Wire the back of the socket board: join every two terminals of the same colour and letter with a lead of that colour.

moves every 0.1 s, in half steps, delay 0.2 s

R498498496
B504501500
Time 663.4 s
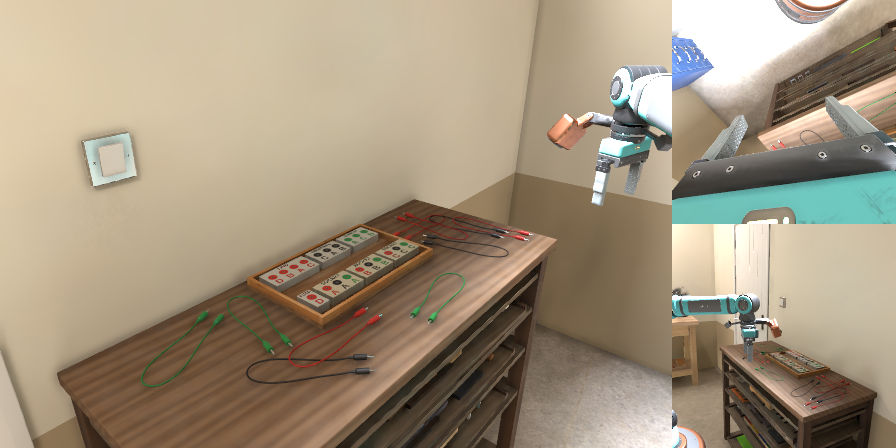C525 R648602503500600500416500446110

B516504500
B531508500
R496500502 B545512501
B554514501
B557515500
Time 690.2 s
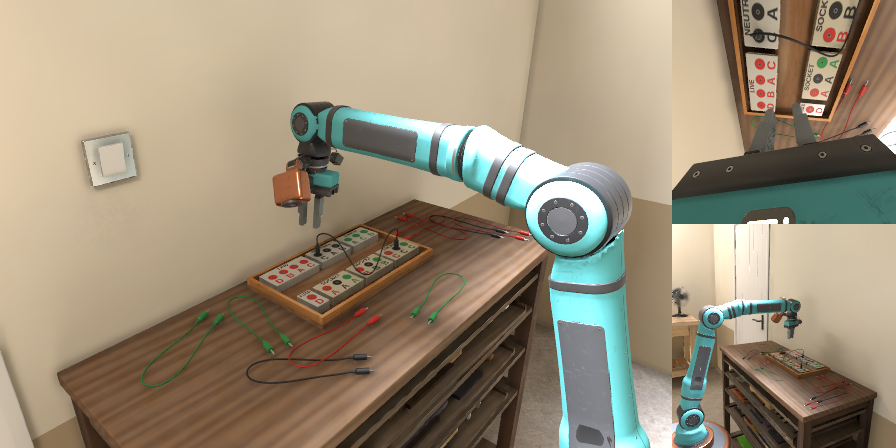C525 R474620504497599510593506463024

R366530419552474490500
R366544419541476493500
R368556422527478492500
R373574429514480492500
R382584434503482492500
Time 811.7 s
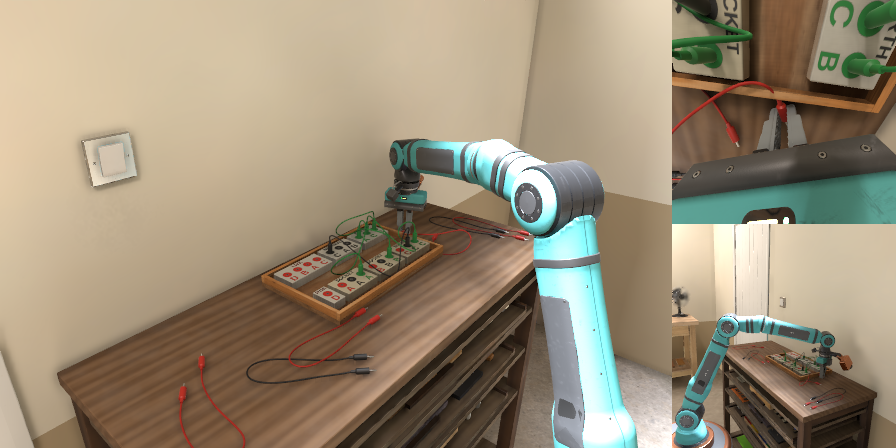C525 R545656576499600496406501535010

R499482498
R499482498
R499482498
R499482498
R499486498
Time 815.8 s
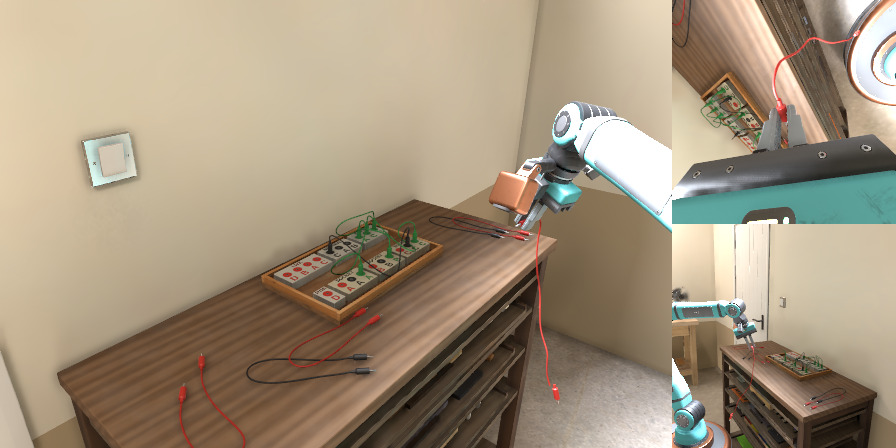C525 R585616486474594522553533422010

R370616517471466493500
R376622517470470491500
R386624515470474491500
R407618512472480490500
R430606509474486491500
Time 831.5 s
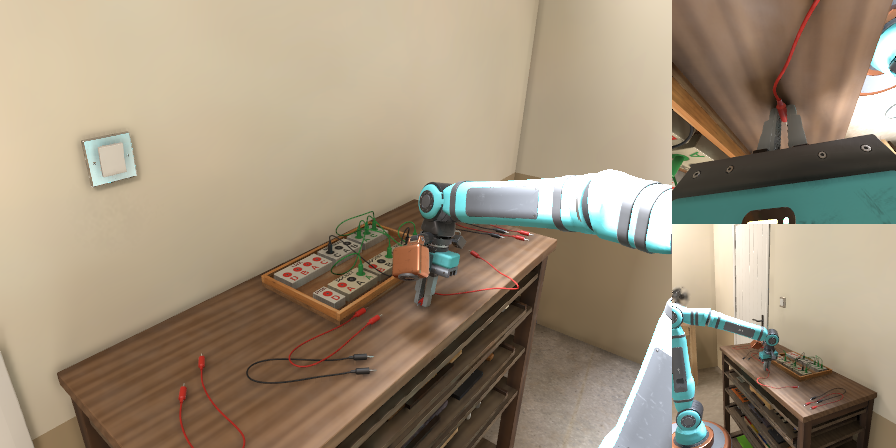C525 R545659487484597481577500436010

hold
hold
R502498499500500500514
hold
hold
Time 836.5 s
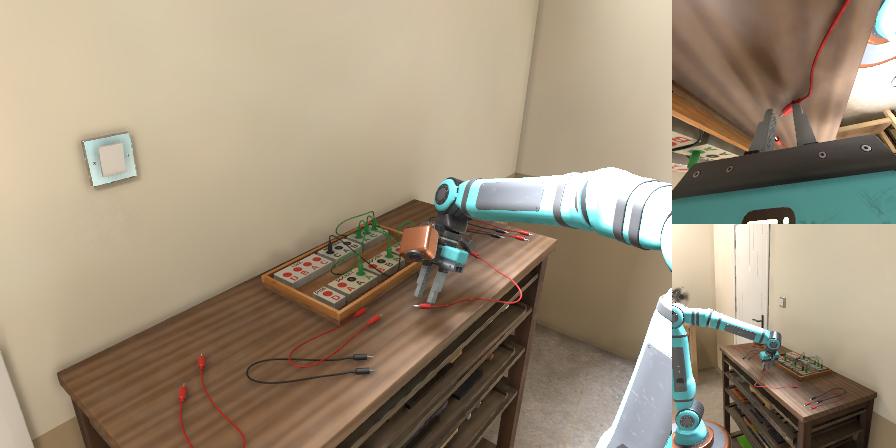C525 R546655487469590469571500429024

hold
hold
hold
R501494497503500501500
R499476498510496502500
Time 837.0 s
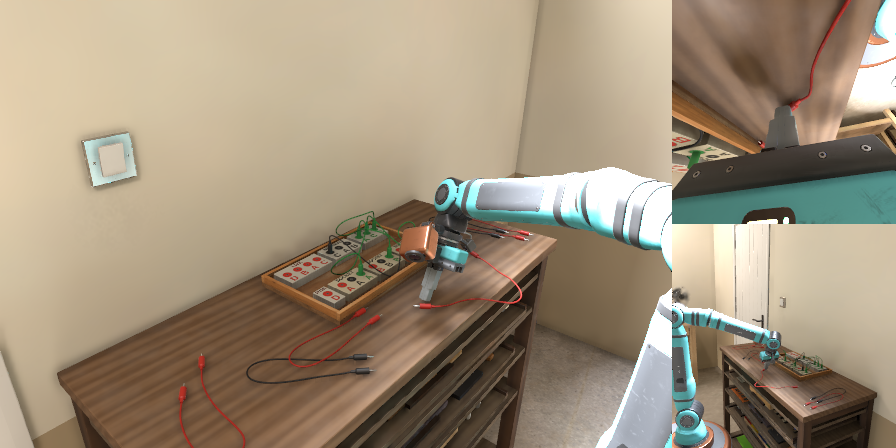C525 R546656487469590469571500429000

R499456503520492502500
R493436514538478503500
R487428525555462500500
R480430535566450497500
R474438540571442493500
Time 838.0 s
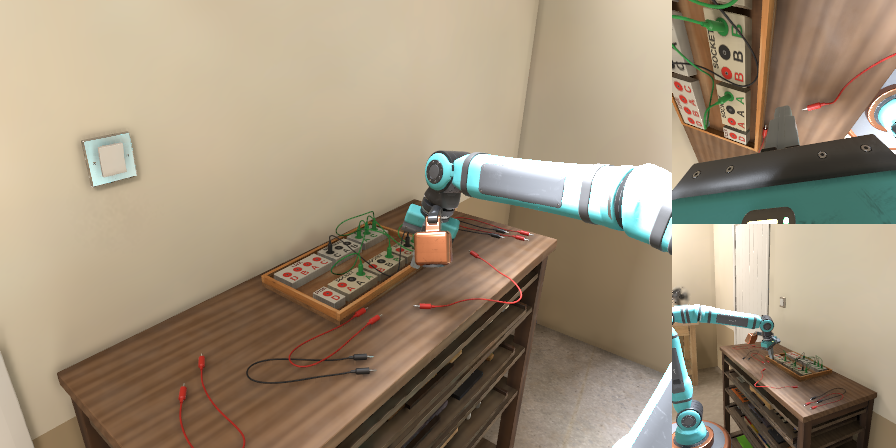C525 R539635498476595519596526489000

R457446532561438480500
R454442531555446481500
R451444528547456484500
R456462519532470488500
R466484513517482493500
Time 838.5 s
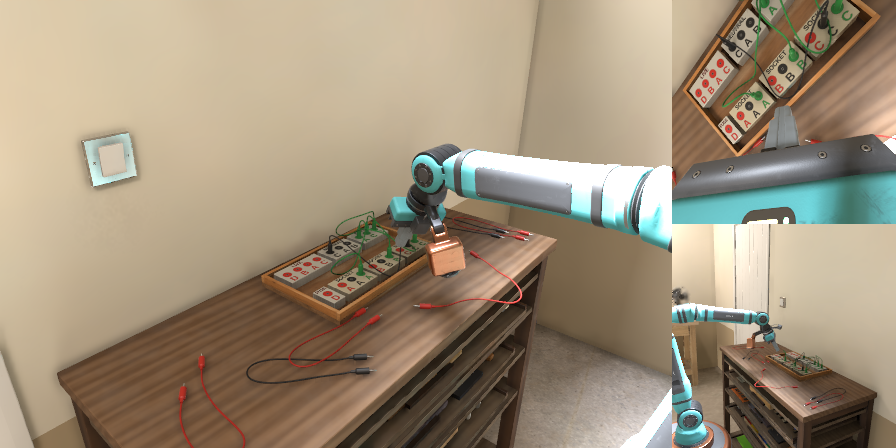C525 R530624505474584548592506538000

R481498506
R493502503502496499500
R499500498
hold
hold
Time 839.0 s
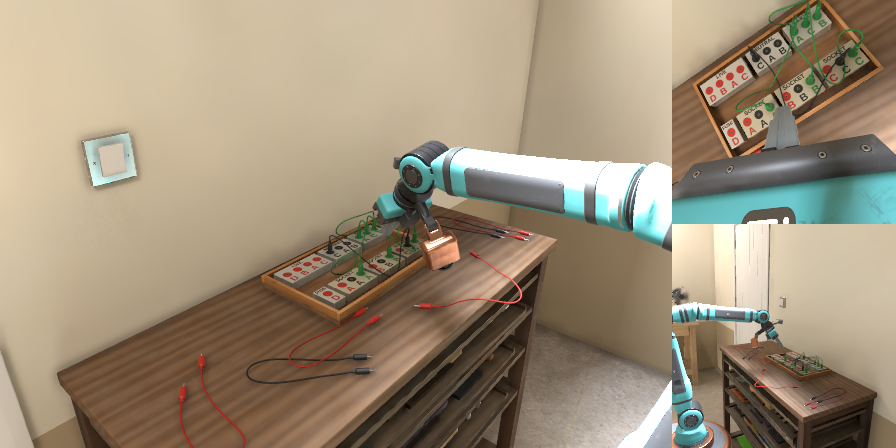C525 R525623507473581552589500546000

hold
R516488491498506505524
R531478482495514513500
R550472470486532528500
R557474460474546540500
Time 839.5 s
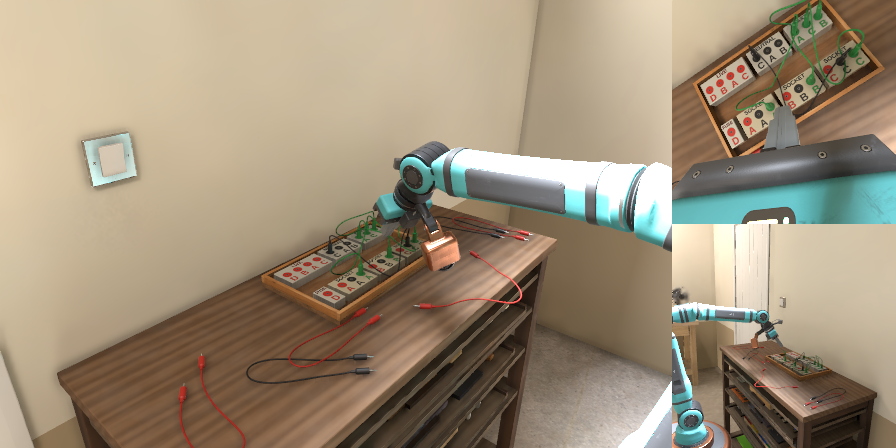C525 R526622506472581551589502545019

R555482456462556549500
R549490457457560551500
R540502461454560550500
R534510463452560549500
R529518468449558548500
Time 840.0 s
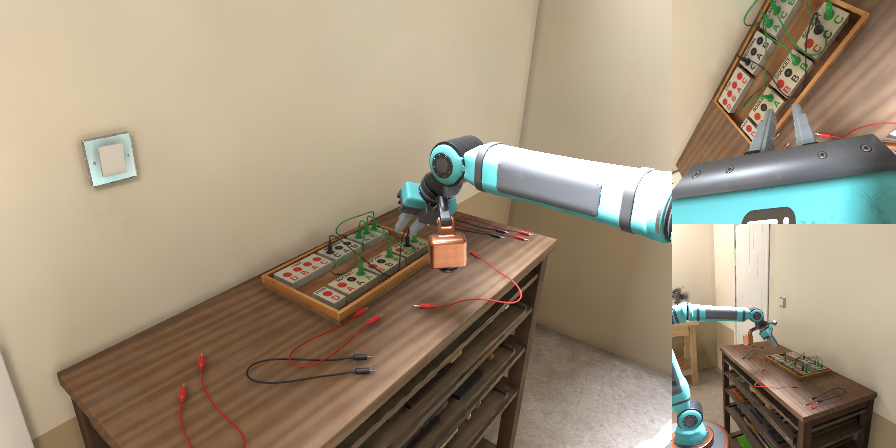C525 R537618498465582545593536507024

R526522469448558547500
R520530472445558544500
R517534475444558542500
R515536478441558541500
R515538480441558539500
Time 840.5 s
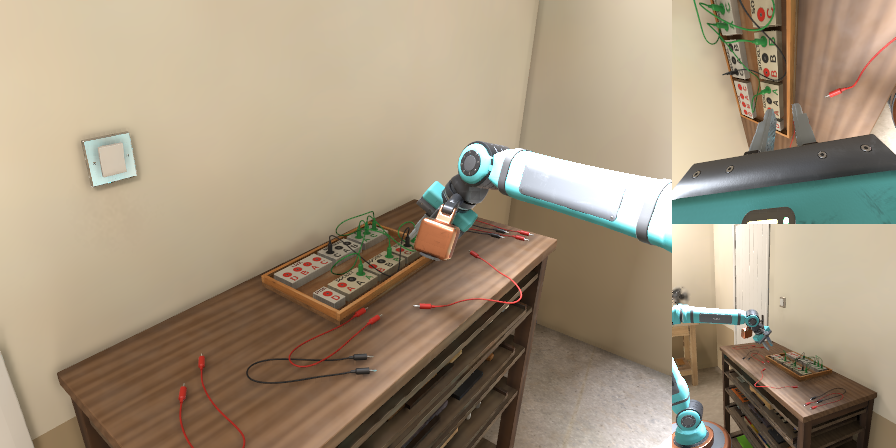C525 R542623492453582531567556452024

R513540479440556537500
R511544480439554535500
R511548480437554536500
R512554482438552533500
R512560482442546527500
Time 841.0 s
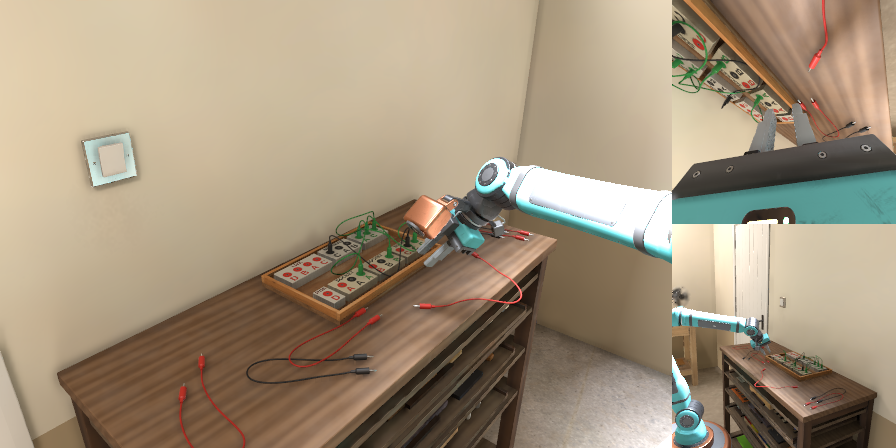C525 R545632488440578517523537410024

R510562483450536520500
R508554488464524512500
R505544491478512505500
R503526497490504502500
hold
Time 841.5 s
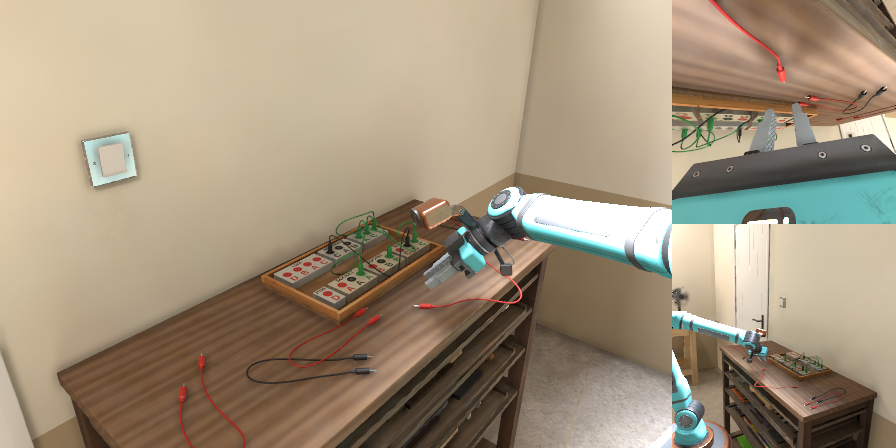C525 R547645485431572508491502400024

hold
hold
R501512497502500506500
R501526497501500513500
R501542497502498521500
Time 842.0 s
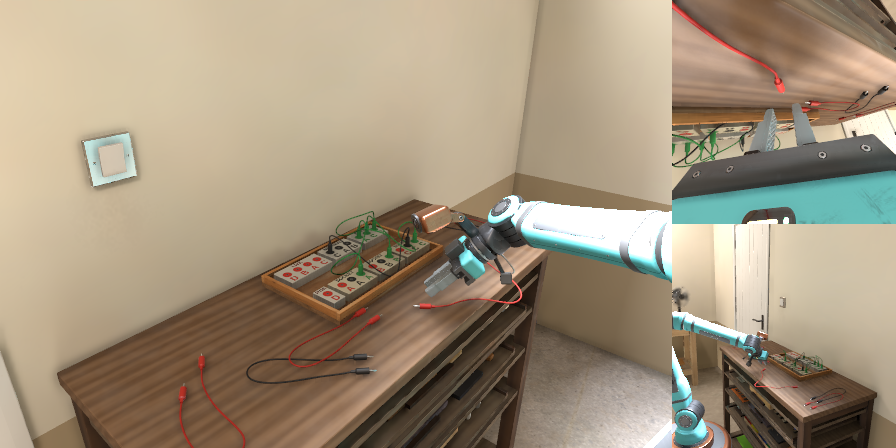C525 R547648484429571506491500400024

R501546497503498523500
R502540499504498520500
R501528497502500514500
R502516499501500508500
R501506497
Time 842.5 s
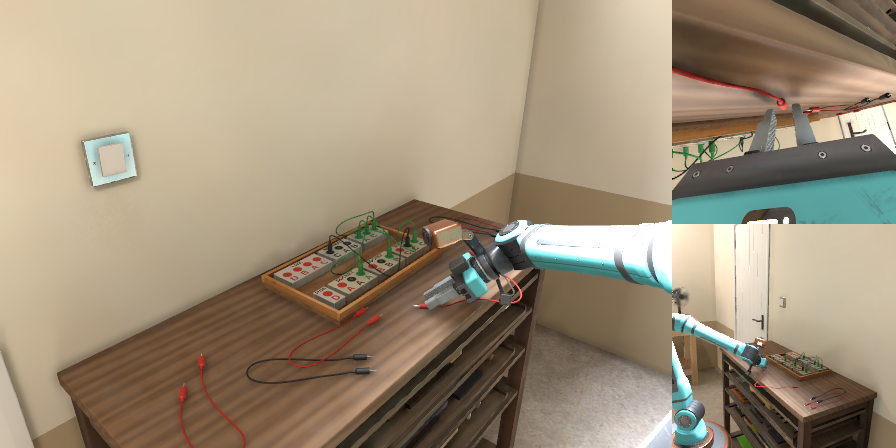C525 R547656484420560507492500400024

hold
hold
hold
R502498499500500500476
hold
hold
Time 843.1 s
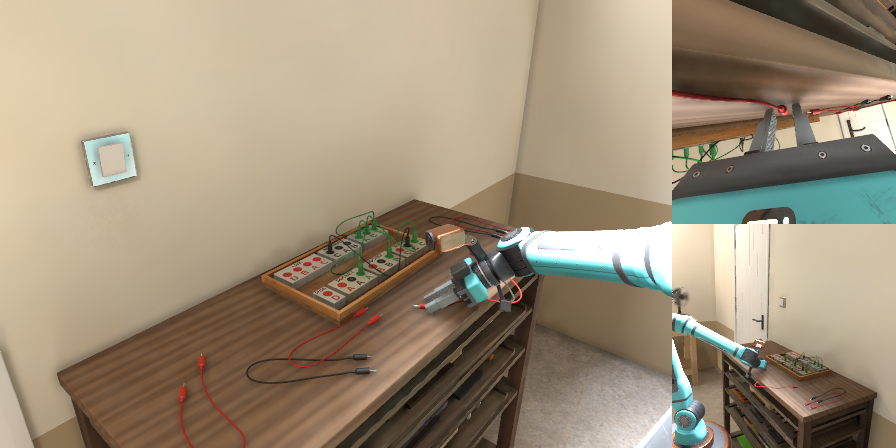C525 R547657484420559507492500400023

hold
R499494498
R500478500508496499500
R497460503519490494500
R494444511537476484500
R489438520552464473500
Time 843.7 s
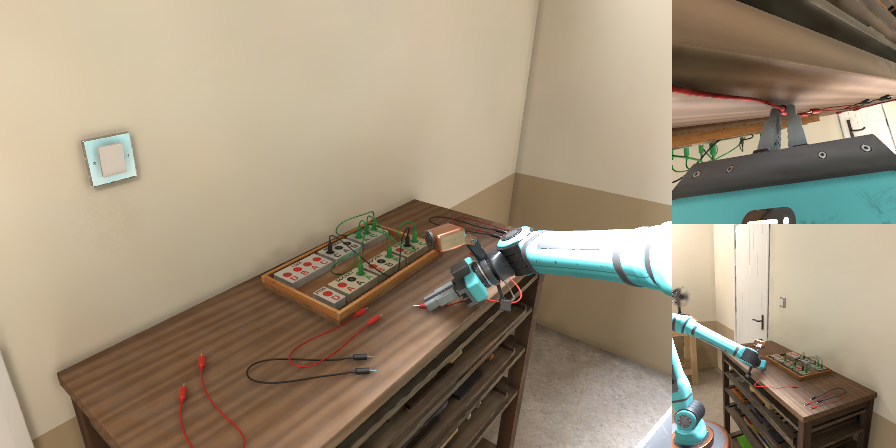C525 R547655485420560507494504400010

R485442531559454466500
R482452534561450460500
R480462535560448458500
R480466535560446458500
R480468530559444459500
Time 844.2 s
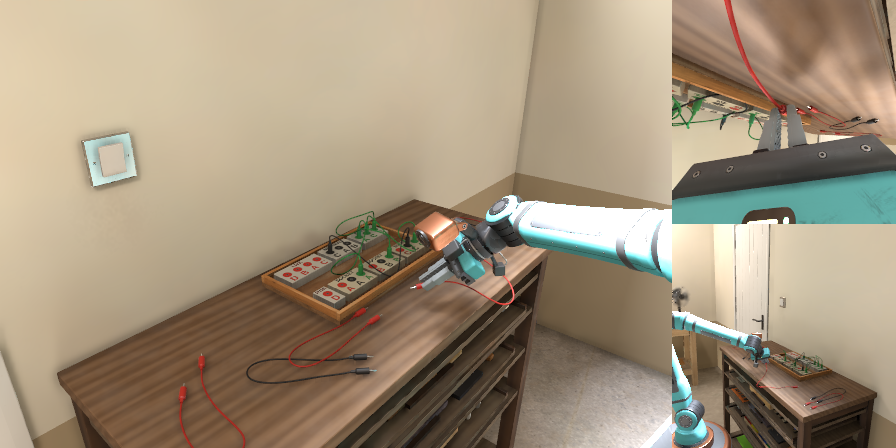C525 R544644491434574512530540414010

R480466528558442457500
R479468527556442458500
R478468525555442456500
R478468525555442456500
R477464523555442456500
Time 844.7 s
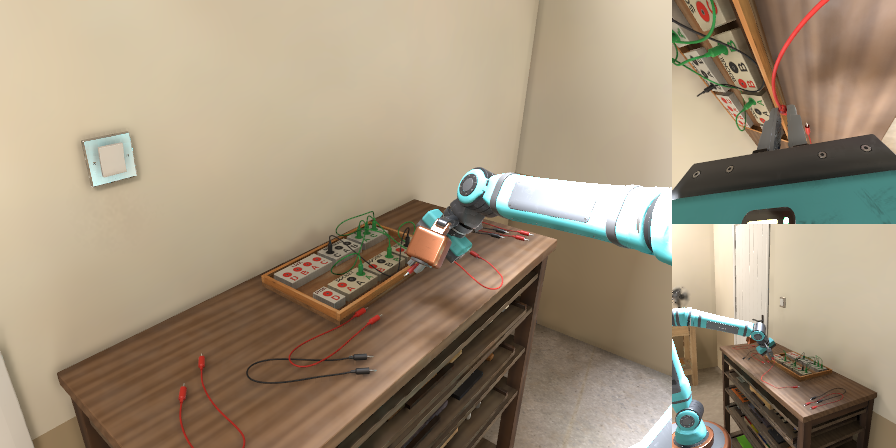C525 R540638496450584520570553452010

R477462523555442456500
R475462524553442455500
R472458525553442455500
R467456525550444454500
R465452520546450460500
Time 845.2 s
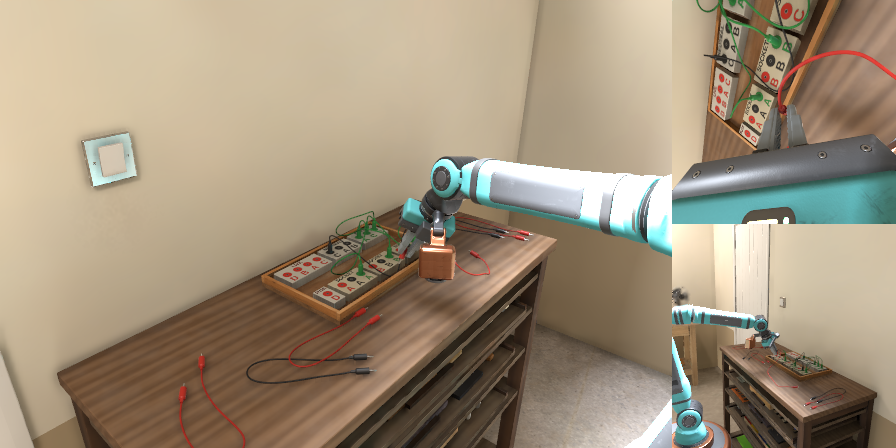C525 R534631502466586537594534507010

R463450516540458467500
R467466510527470477500
R474482505516482487500
R484496503
R493498499502496499500
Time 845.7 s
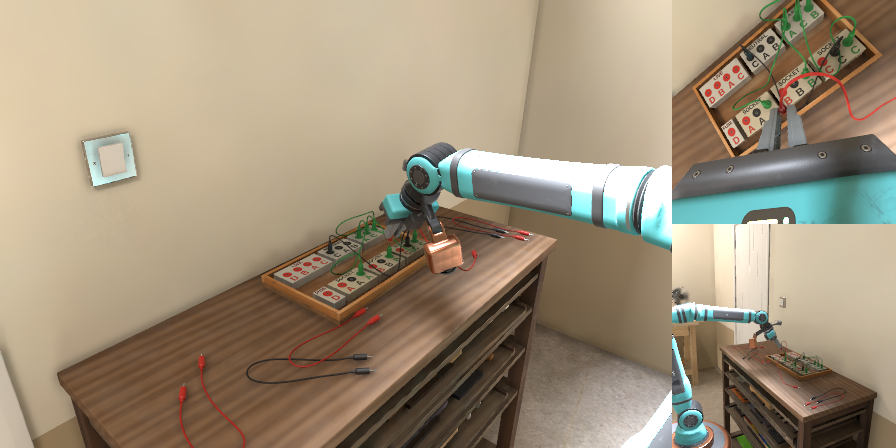C525 R526623506473581552590501544010

hold
hold
hold
hold
hold
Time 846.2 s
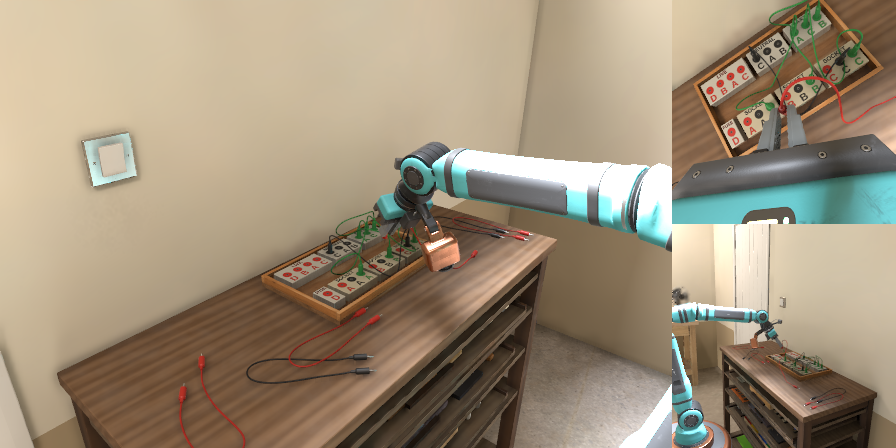C525 R525622506473581552589500546010

hold
R502498499
hold
R502498499502500499500
hold
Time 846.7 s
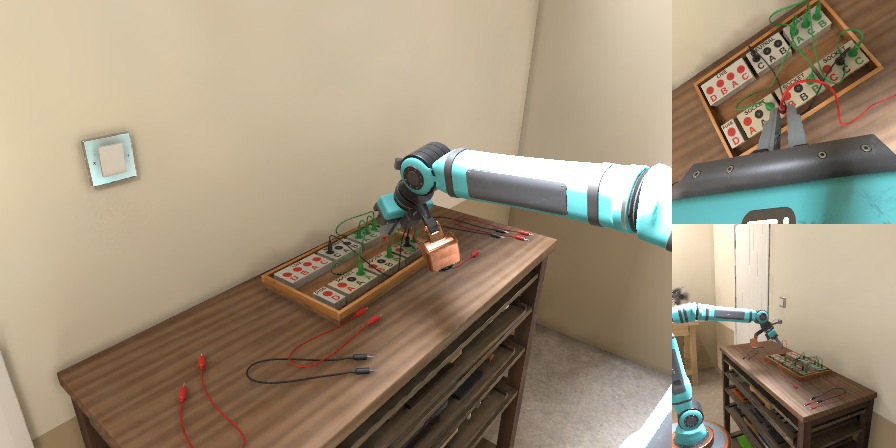C525 R525623506473581552589500546010

hold
hold
hold
hold
hold
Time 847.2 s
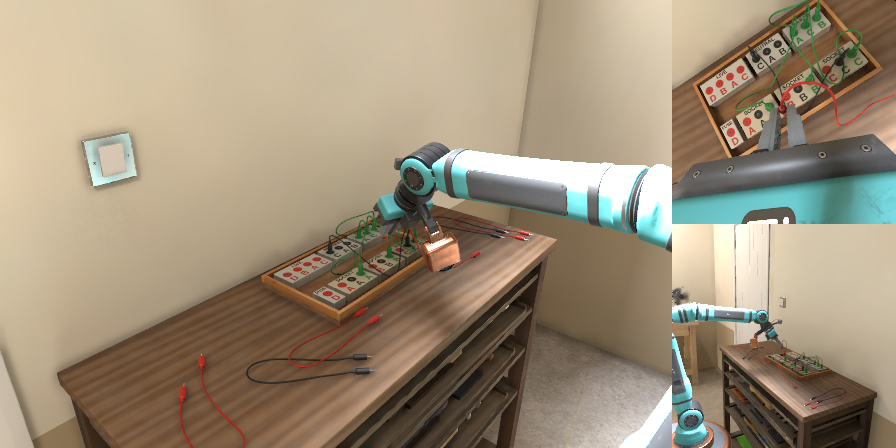C525 R525623506473580553589500546010

hold
hold
hold
R497508512
R492520527
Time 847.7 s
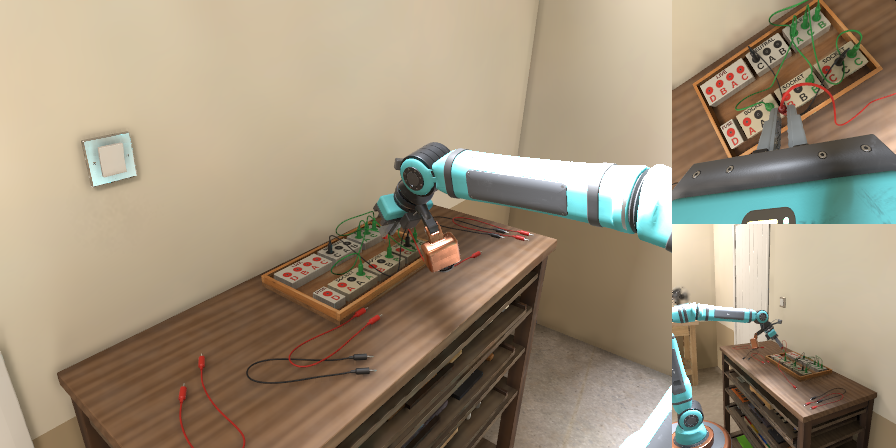C525 R525623506473581553589500546010

R486546543
R482568549
R481582546
R480584535
R485570522
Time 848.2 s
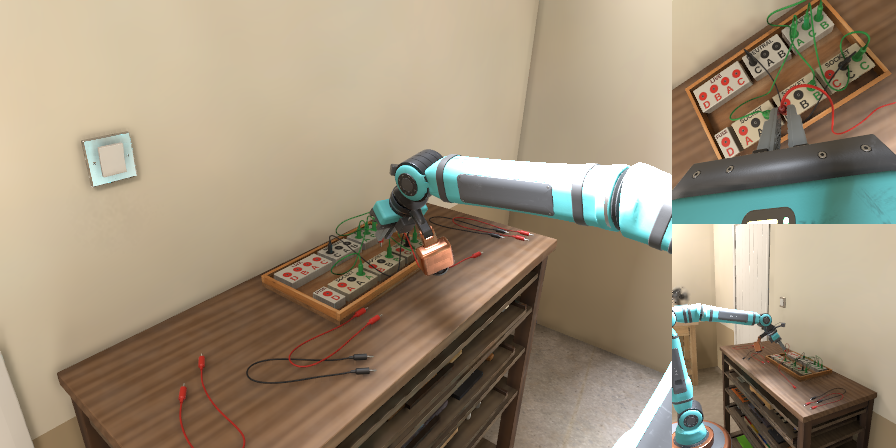C525 R522633514473581553589500546010

R491550510
R494526502
R496512500
hold
hold
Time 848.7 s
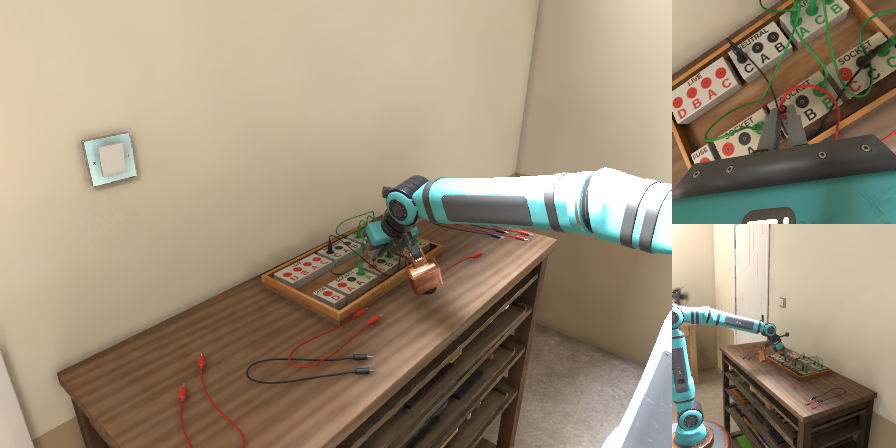C525 R520644517473580553589500546010

R500502500
R502508499
R502516499
R502522499
R502526499
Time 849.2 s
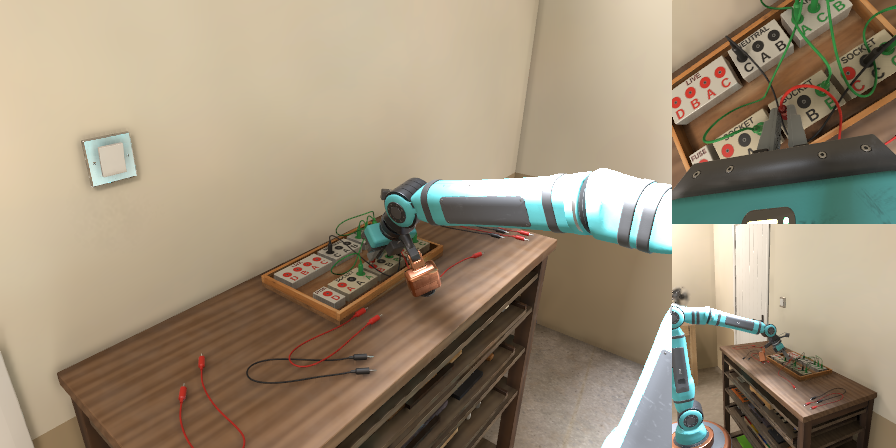C525 R520645517473580553589500546010

R502530499
R502528499
R500526500
R500512500
R500504500497500497500
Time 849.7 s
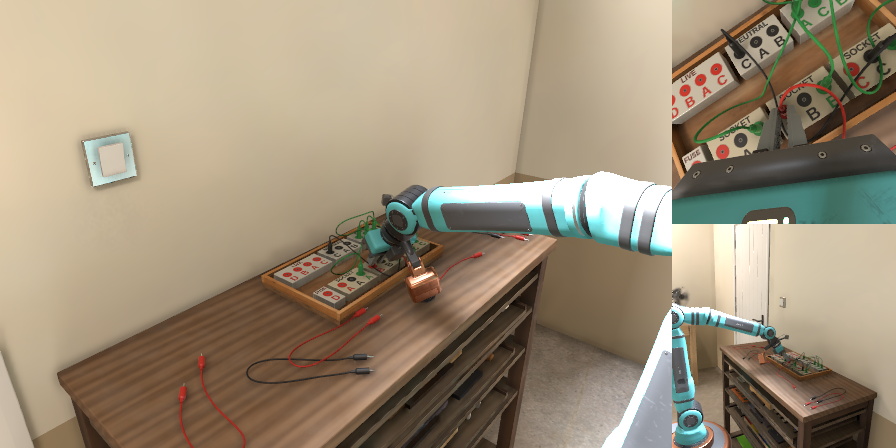C525 R520647517472579554589500546010

R500500500
R500498500
hold
hold
hold
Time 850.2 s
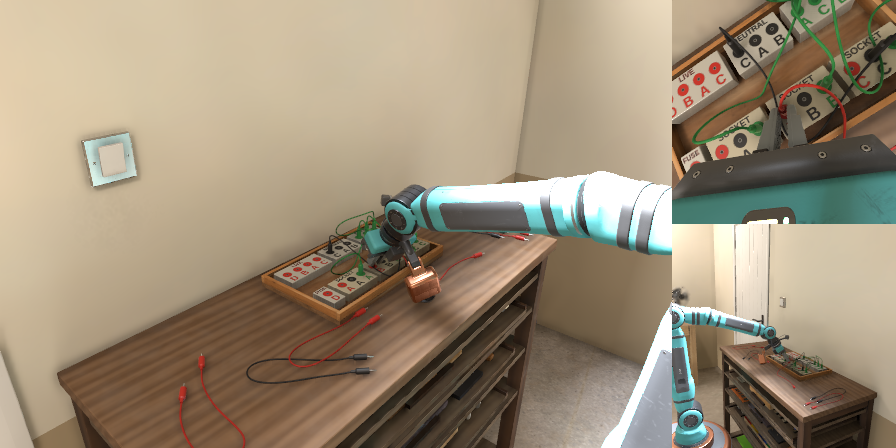C525 R520647517473580553589500546010

hold
hold
hold
R502498499500500500513
hold
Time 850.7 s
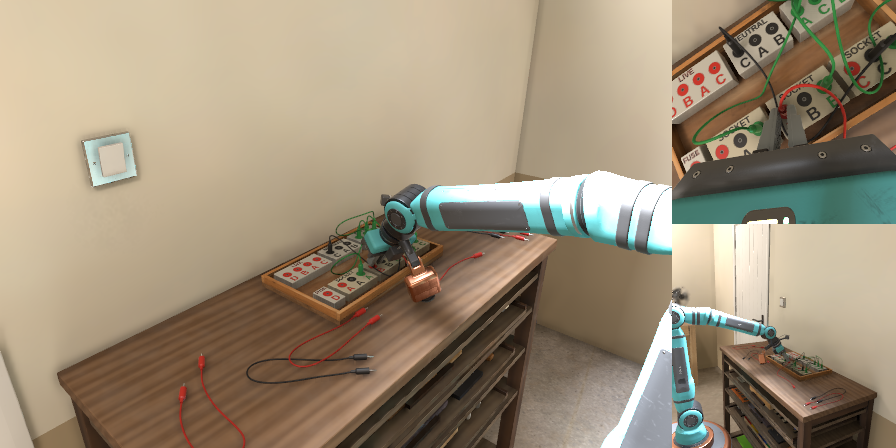C525 R520647517473580553589500546010

hold
R505484491503500503500
R510464483504500505500
R524430470507506510500
R543396459508516514500
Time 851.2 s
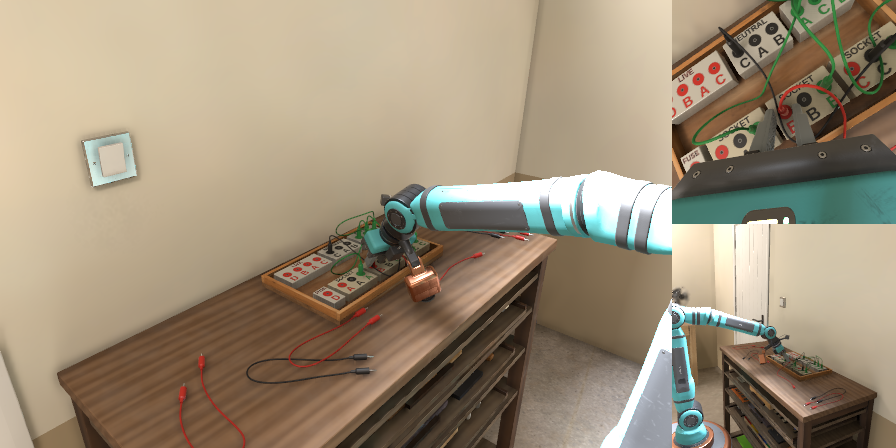C525 R520646517472580554589500546023

R578388475505534515500
R613400505498554516500
R638430540491572515500
R649454562489584514500
R653474571489590509500
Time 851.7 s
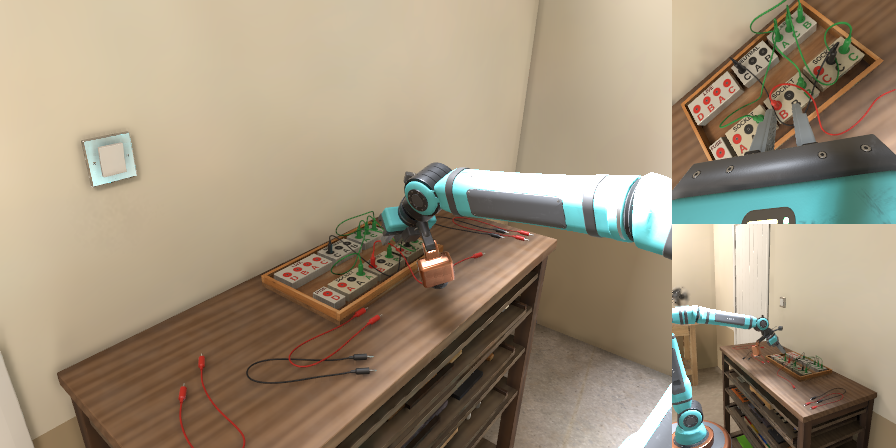C525 R537626515480576561597509520023

R652488573490592507500
R652506578491592504500
R651526581489588500500
R642556580488578497500
R627582576485564491500
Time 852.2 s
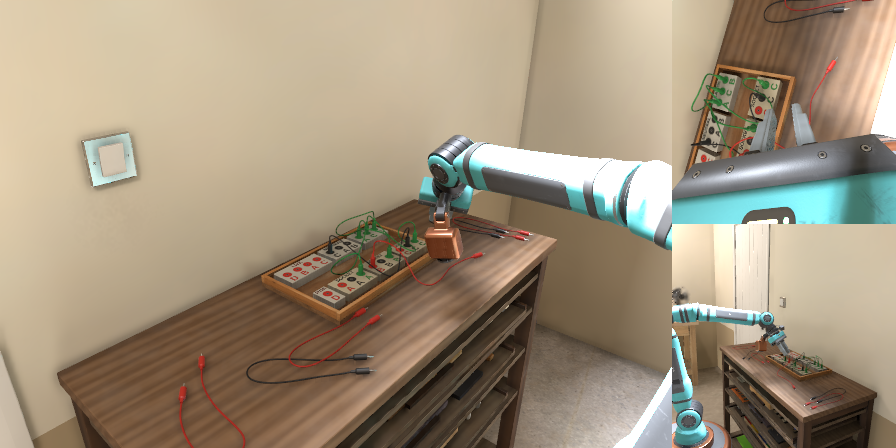C525 R568624530514581556589514457023

R603598562483544490500
R577600547483528490500
R550586529486514493500
R526564515489508494500
R511538504
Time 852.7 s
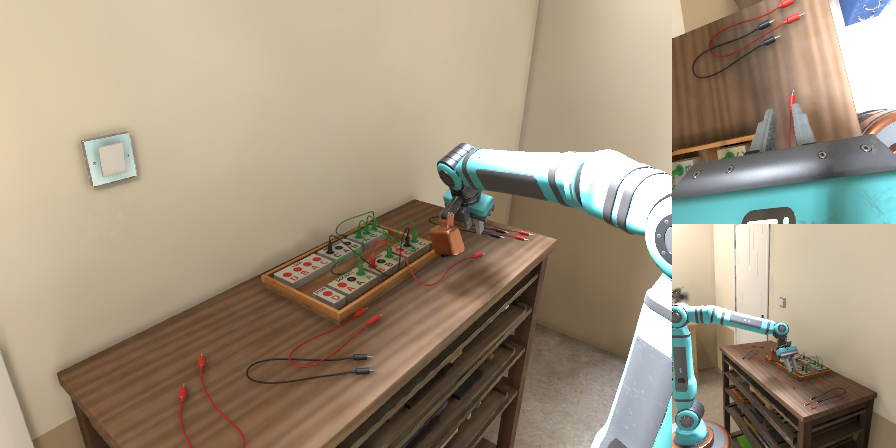C525 R588641543534585540572504430023

hold
hold
hold
R499512498500500500508
R499526498
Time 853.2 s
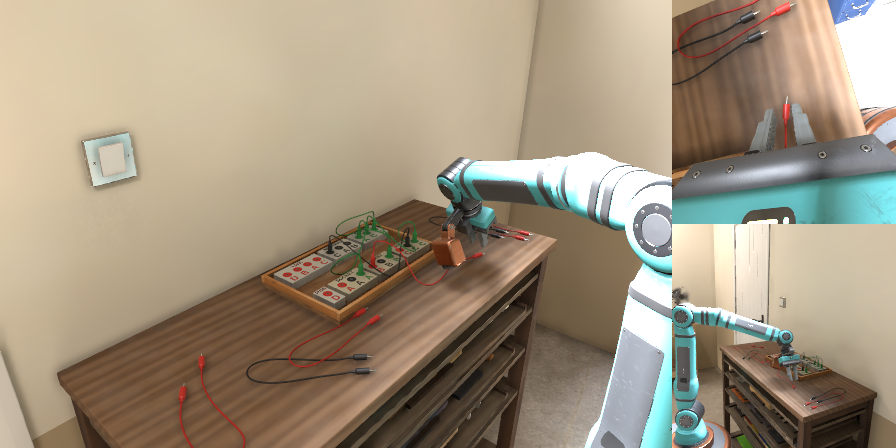C525 R590648544536586536570500429023

R499542498498502501500
R499546498
R500540496
R500528496
hold
